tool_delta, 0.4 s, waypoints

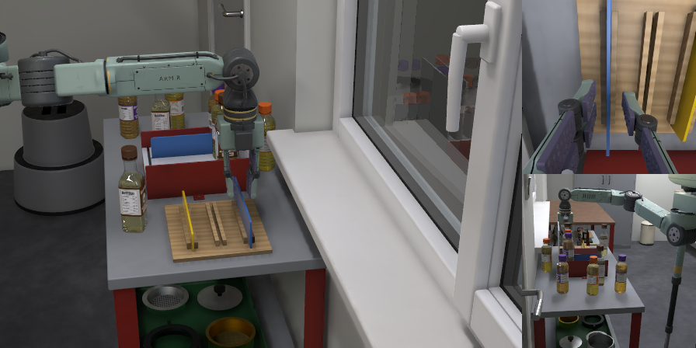R -42 729 1461, 0 100 0, -98 0 -19, 28. Base. Camera 816, 0 43 90, 100 0 0

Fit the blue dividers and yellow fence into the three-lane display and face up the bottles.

R501500527500500500473 B500500500
